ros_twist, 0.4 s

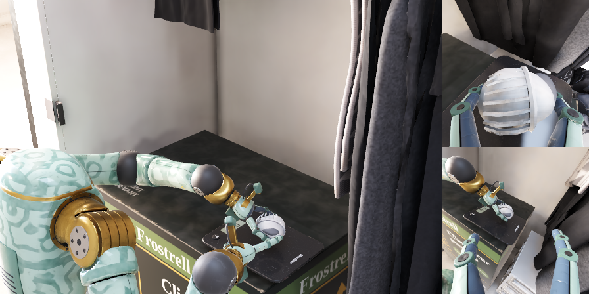R 242 -357 1046, 88 37 -30, 46 -82 34, 83, tips 0 -50 96, 0 49 97. L 405 -263 947, 40 -72 -56, -87 -49 0, 65, tips 0 40 96, 0 -36 97. Camera -409 -963 1691, 61 64 -46, 72 -70 -2

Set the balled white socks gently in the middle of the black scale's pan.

right_twist: {linear: {x: 0.000, y: 0.000, z: 0.000}, angular: {x: 0.00, y: 0.00, z: 0.00}}
right_gripper: {position: 0.083}
right_thumb: {thumb_x: 0.000, thumb_y: 0.000, thumb_z: 0.000}
right_index: {index_x: 0.000, index_y: 0.000, index_z: 0.000}
left_twist: {linear: {x: 0.001, y: -0.001, z: -0.043}, angular: {x: 0.00, y: 0.00, z: 0.00}}
left_gripper: {position: 0.050}
left_thumb: {thumb_x: 0.000, thumb_y: 0.000, thumb_z: 0.000}
left_index: {index_x: 0.000, index_y: 0.000, index_z: 0.000}
